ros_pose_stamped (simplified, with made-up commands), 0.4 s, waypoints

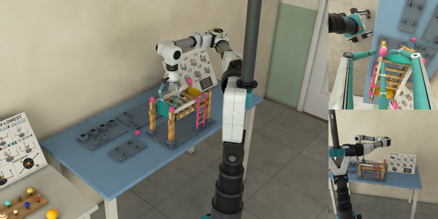R 359 -254 260, 0 0 -100, 68 -73 0, 43, tips 0 -28 200, 24 14 200, -24 14 200. Base. Camera -35 1463 1296, 21 -83 -52, -97 -25 0
pose: {position: {x: 0.3592, y: -0.2537, z: 0.2599}, orientation: {x: 0.930, y: 0.367, z: -0.001, w: 0.001}}
gripper: {position: 0.0429}
thumb: {thumb_x: 0.0000, thumb_y: -0.0282, thumb_z: 0.1996}
index: {index_x: 0.0236, index_y: 0.0141, index_z: 0.1996}
middle: {middle_x: -0.0243, middle_y: 0.0137, middle_z: 0.1997}
base: {forward: 0.0000, left: 0.0000, turn_left: 0.000}

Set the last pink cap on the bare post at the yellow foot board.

pose: {position: {x: 0.3665, y: -0.2498, z: 0.2619}, orientation: {x: 0.930, y: 0.367, z: 0.003, w: 0.002}}
gripper: {position: 0.0459}
thumb: {thumb_x: 0.0000, thumb_y: -0.0296, thumb_z: 0.1995}
index: {index_x: 0.0252, index_y: 0.0151, index_z: 0.1996}
middle: {middle_x: -0.0251, middle_y: 0.0142, middle_z: 0.1996}
base: {forward: -0.0001, left: 0.0002, turn_left: 0.000}
